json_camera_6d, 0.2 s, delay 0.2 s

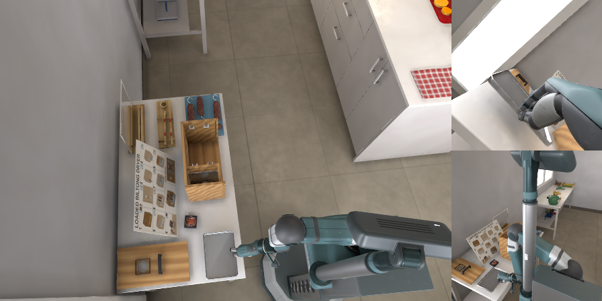R 49 472 1513, -44 31 84, -89 -6 -44, 0, tips 14 43 123, 21 54 125, 2 55 125. Base. Camera 2426, 1 -40 -92
{"arm": {"position": [0.049, 0.472, 1.513], "rotation": [0.090, 0.948, -0.306, -0.894, -0.058, -0.444], "gripper": 0.000, "thumb": [0.014, 0.043, 0.123], "index": [0.021, 0.054, 0.125], "middle": [0.002, 0.055, 0.125]}, "base": [0.000, 0.000, 0.000]}

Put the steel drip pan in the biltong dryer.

{"arm": {"position": [0.048, 0.464, 1.495], "rotation": [0.092, 0.947, -0.308, -0.893, -0.058, -0.447], "gripper": 0.000, "thumb": [0.021, 0.078, 0.102], "index": [0.019, 0.027, 0.110], "middle": [0.005, 0.039, 0.116]}, "base": [0.000, 0.000, 0.000]}
